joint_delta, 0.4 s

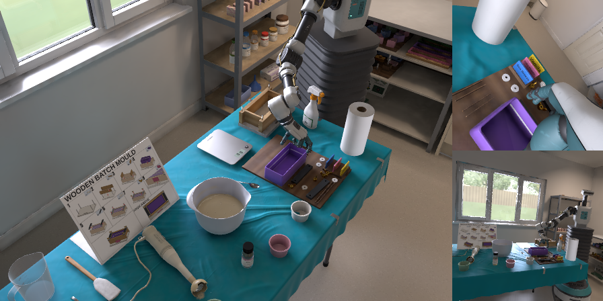R joints 33 41 55 65 -82 -75, 489 -511 111, 1 -8 -100, 63 77 -6, 96, tips 15 -12 123, 24 106 124, 7 105 126, -10 40 66, -22 39 59. Torso joints 407. Base. Camera 1774 -1332 1434, -69 27 -67, 36 93 0

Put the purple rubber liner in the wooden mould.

R491504513506501506499t500500500i500500500m500500500r500500500l500500500 B544485500
